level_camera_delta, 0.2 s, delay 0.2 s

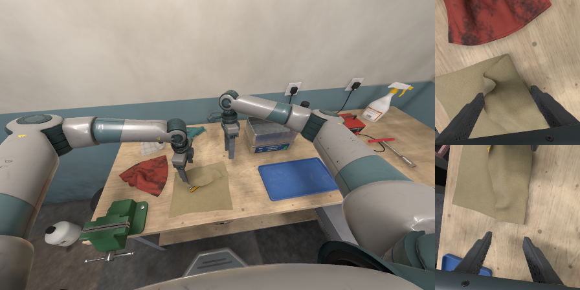R 59 568 456, 4 96 -27, -21 27 94, 63. L -144 609 378, 0 100 0, 11 0 99, 95. Base. Head -8 48. Camera 1578, 0 75 66, 100 0 0

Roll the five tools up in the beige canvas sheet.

R492501494506496502509 L504498459500537500500 B500500500
